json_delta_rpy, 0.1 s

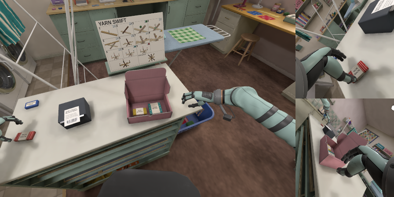R 451 -158 99, 15 45 -88, 28 84 47, 24, tips 13 21 104, 18 57 105, 4 58 105. L 287 592 69, 7 1 -100, -99 -11 -7, 62, tips 12 -2 105, 18 -77 106, 3 -77 106. Base. Camera 111 6 552, 62 4 -78, 6 -100 0

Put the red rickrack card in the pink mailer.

{"right": {"grip": 0.30}, "left": {"position": {"x": -0.1, "y": 0.2, "z": -6.4}, "rotation": {"roll": 0.0, "pitch": 0.0, "yaw": 0.2}}}
